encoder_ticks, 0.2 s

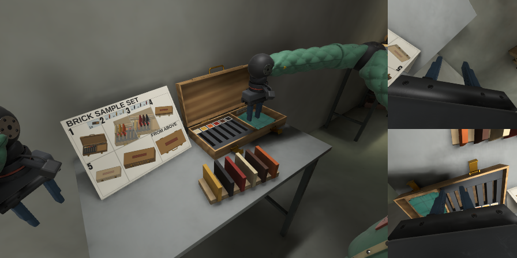R joints 113 52 -97 122 -73 92 -98, 622 -191 157, 0 -1 -100, 21 98 -1, 33. L joints 89 75 -64 107 97 -114 62, 651 532 214, 0 0 -100, -46 89 0, 48. Torso joints 458. Camera 242 434 577, 65 -52 -56, -65 -76 -5
3332,2639,940,3438,1217,3092,930,33,3056,2897,1325,3269,3156,754,2749,48,458

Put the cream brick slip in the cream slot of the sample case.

3343,2593,936,3469,1231,3066,1013,33,3056,2897,1325,3269,3156,754,2749,48,458
